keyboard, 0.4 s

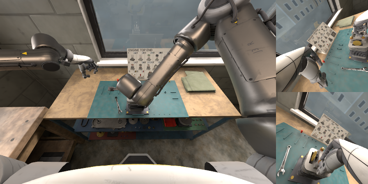R -28 458 362, 1 100 4, 20 -4 98, 0, tips 18 39 121, 19 60 123, 8 49 68, -11 47 60. L -285 372 448, 0 100 0, -58 0 -81, 13, tips 16 -30 123, 18 -72 124, 7 -47 80, -11 -44 71. Base. Head 0 50. Camera 669, 0 77 64, 100 0 0

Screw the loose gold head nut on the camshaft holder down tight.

R> r1 L> x1
